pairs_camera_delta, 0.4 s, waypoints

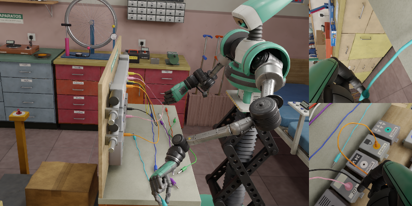R 59 -17 1603, -73 24 64, -41 61 -68, 16, tips 15 25 124, 16 69 125, 7 44 74, -10 40 66, -22 39 59. L 31 350 1086, 17 92 -34, 95 -6 30, 3, tips 15 -34 124, 16 -60 126, 7 -44 65, -10 -43 58, -22 -42 52. Base. Camera 1590, 6 -93 -36

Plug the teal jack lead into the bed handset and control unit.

R: position x=-10 y=+54 z=-55 rotation rx=-9.1 ry=+16.9 rz=+5.7 thumb thumb_x=+0 thumb_y=+0 thumb_z=+0 index index_x=+0 index_y=+0 index_z=+0 middle middle_x=+0 middle_y=+0 middle_z=+0 ring ring_x=+0 ring_y=+0 ring_z=+0 little little_x=+0 little_y=+0 little_z=+0 | L: grip=-3 thumb thumb_x=-1 thumb_y=-7 thumb_z=-2 index index_x=+1 index_y=+8 index_z=-2 middle middle_x=+0 middle_y=+0 middle_z=+1 ring ring_x=+0 ring_y=+0 ring_z=+0 little little_x=+0 little_y=+0 little_z=+0 | base forward=+0 left=+0 turn_left=+0.0
